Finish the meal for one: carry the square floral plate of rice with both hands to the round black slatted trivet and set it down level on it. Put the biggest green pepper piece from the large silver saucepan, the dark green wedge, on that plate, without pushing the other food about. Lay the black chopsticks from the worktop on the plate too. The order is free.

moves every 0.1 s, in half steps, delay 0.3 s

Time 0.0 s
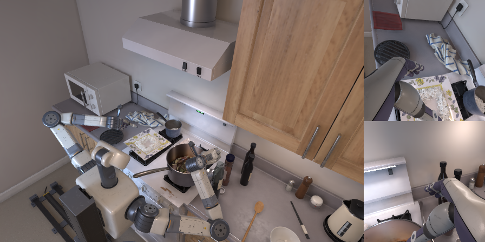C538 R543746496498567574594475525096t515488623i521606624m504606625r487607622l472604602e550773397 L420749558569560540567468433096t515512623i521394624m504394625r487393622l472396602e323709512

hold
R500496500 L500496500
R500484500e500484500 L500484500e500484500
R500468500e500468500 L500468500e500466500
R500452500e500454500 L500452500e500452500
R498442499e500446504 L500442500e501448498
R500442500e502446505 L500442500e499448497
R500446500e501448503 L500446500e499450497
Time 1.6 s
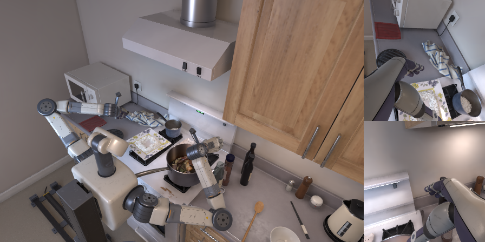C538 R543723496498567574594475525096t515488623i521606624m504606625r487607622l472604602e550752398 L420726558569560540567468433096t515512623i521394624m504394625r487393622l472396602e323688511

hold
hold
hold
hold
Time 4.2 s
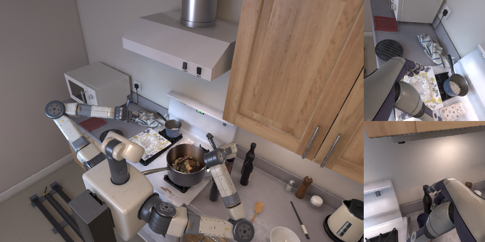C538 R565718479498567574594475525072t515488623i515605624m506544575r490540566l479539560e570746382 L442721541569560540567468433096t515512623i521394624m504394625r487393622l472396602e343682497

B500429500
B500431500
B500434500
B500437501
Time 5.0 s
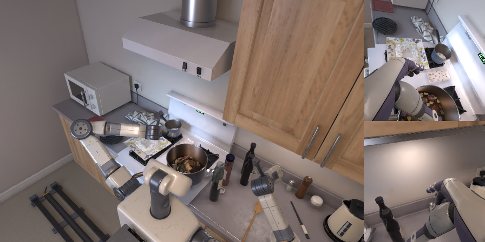C538 R611718443498567574594476525072t515488623i515605624m506544575r490540566l479539560e615746346 L487721505569560541567469433096t515512623i521394624m504394625r487393622l472396602e388682461

B500472500
B501481500
B500491500
hold
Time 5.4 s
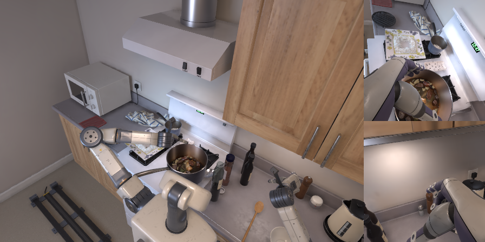C538 R625718432498567574594476525072t515488623i515605624m506544575r490540566l479539560e631746334 L502721493569560541567469433096t515512623i521394624m504394625r487393622l472396602e403682448

hold
hold
hold
hold
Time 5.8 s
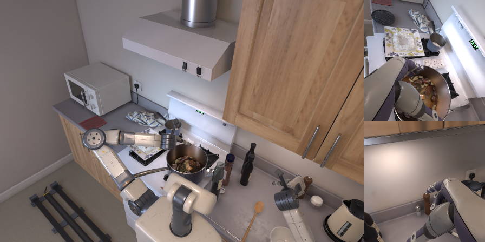C538 R628718430498567574594476525072t515488623i515605624m506544575r490540566l479539560e635746331 L504721492569560541567469433096t515512623i521394624m504394625r487393622l472396602e407682445

hold
hold
hold
hold
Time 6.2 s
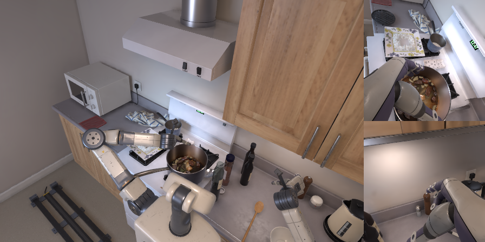C538 R628718430498567574594476525072t515488623i515605624m506544575r490540566l479539560e634746331 L504721492569560540567468433096t515512623i521394624m504394625r487393622l472396602e407682445

hold
hold
hold
R508514502496502500500t500502501i500496501
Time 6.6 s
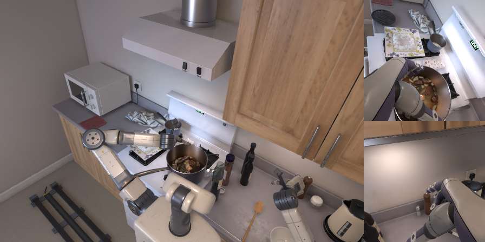C538 R627718430498567574594475525072t515488623i515605624m506544575r490540566l479539560e635746331 L504721492569560540567468433096t515512623i521394624m504394625r487393622l472396602e407682445

R517530501490504502500t500512502i500483499
R532556502481506502500t500512501i500483497
R546574502477508502500t500513501i500486491
R556590504471510504500i501487484
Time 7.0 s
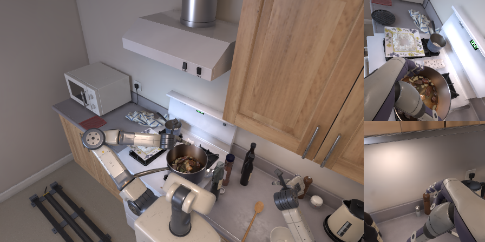C538 R628720430498568573594476525069t515489623i515602624m506544575r490540566l479539560e635746331 L504721492569560540567468433096t515512623i521394624m504394625r487393622l472396602e407682445

R560596504470512503500i501489487
R560600504467512504500t500500497i501490493
R560602504468512502500t500504493i501492499e497510507
R560602504467512504500t501510485i501495500e497508510
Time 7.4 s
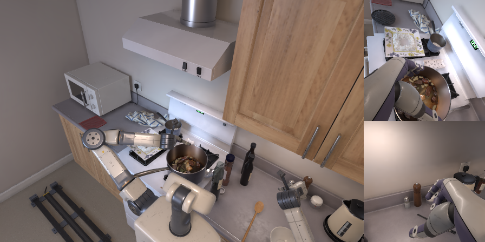C538 R637735430500579561596482523042t515504626i516578611m506544575r490540566l479539560e634748329 L504721492569560540567468433096t515512623i521394624m504394625r487393622l472396602e407682445

R560602504468512502500t500511484i500497500
R560600504468512502500t500510488
R561602507468512502500t501509495i500499500
R561600507470510503500t501506499
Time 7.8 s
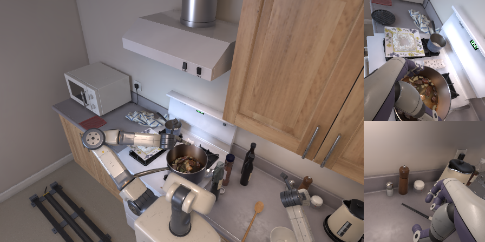C538 R649755431502590543598489518029t516513615i517570608m506544575r490540566l479539560e633751330 L504721492569560541567468433096t515512623i521394624m504394625r487393622l472396602e407682445

R559598506470510503500t500501499i501496498m500500499r500500499l500500499
R558596503472510502500t500499500i500500499m500500499r499500500l500501500
R558592503475510501500t500501499i500499499r499500500e492508540
R556586504479508501500t501506499i501496499m500500498r500500498l500500498
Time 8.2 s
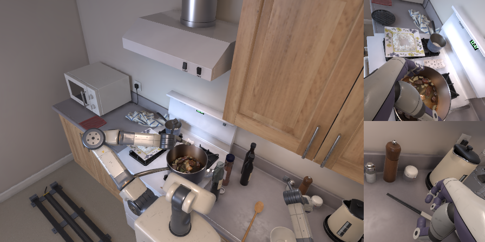C538 R661775431503597523599494513019t517522607i517569608m506544575r490540566l479539560e632754336 L504721492569560540567468433096t515512623i521394624m504394625r487393622l472396602e407682445

R551578504481508502500t500501500i500500501m500500501r501500500l500499500
R539560503487506500500t500504499i500498499m500500499r500500499l500500499
R529542500491504500500t500500501i499503501m500500501r500500502l500500501
R515520501m500500501r500500501
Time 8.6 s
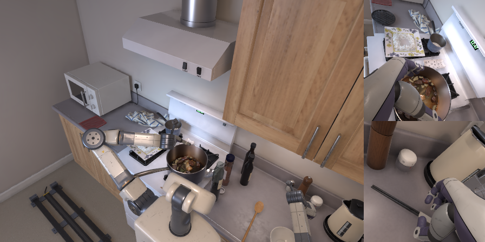C538 R672792431502600506600498508014t517525606i518565606m506544573r490540565l479539558e630756344 L504721492569560541567468433096t515512623i521394624m504394625r487393622l472396602e407682445

R504508500
hold
hold
hold
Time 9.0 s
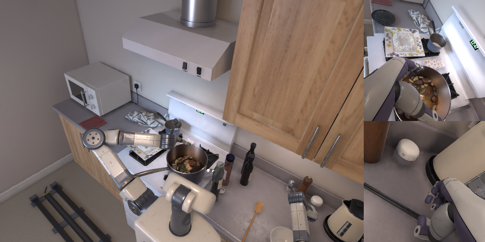C538 R677800431501600500600499506015t517525607i517568607m506543574r490540566l478539559e628758349 L504721492569560540567468433096t515512623i521394624m504394625r487393622l472396602e407682445

R499512497
R499524493
R500540491
R500546491
R499542493
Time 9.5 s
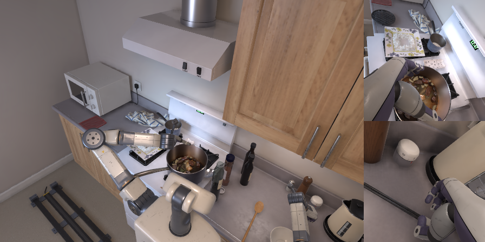C538 R677800431501600501600499506015t517525607i517568608m506543574r490540566l478539559e628758349 L504721492569560540567468433096t515512623i521394624m504394625r487393622l472396602e407682445

R498534495
R499524497
R500518500
hold
